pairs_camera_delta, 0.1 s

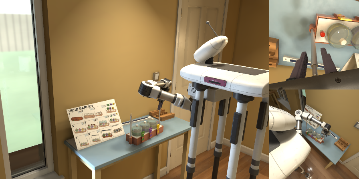R 208 152 2039, -22 91 35, -38 25 -89, 32. Base. Camera 900, 3 -96 -28

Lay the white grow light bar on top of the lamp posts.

position x=+1 y=-41 z=-11 grip=+3 | base forward=+0 left=+0 turn_left=+0.0
